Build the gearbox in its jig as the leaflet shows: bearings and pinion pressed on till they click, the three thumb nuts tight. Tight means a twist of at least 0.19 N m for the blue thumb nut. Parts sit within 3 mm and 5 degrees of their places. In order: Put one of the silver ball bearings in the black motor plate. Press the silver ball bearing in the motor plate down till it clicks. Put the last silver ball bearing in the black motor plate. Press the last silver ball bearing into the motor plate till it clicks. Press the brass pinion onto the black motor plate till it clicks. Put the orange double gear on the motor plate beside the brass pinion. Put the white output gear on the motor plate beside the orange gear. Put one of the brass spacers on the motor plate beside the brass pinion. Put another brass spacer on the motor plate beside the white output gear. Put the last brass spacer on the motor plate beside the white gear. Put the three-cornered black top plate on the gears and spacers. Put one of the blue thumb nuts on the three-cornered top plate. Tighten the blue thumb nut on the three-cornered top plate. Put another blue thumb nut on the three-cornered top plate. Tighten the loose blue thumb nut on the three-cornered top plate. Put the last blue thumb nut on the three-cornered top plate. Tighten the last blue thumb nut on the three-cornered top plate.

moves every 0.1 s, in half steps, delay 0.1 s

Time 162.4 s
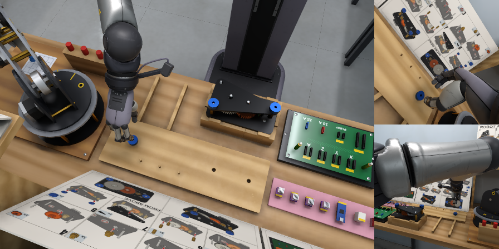C565 R466646313500600501481501402030t513518604i520561605m505561605r492534556e462575404

R496544500
R500524500
hold
R502502501
hold
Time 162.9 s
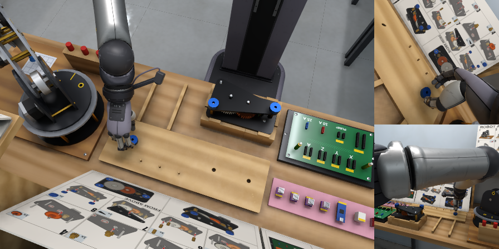C565 R464654313500600500489500401030t513518604i520561605m505561605r492534556e462578403

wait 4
R502506501
R502516501
R502524501
R502526501
R502522501
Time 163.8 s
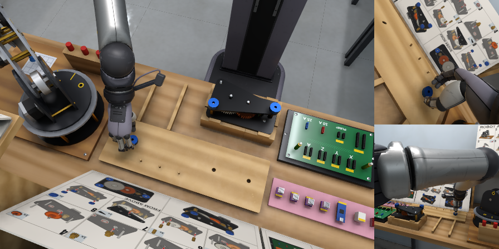C565 R464657313500600500489500401030t513518604i520561605m505561605r492534556e463579402

R502518501
hold
hold
hold
Rt500504500i500496500m500496500
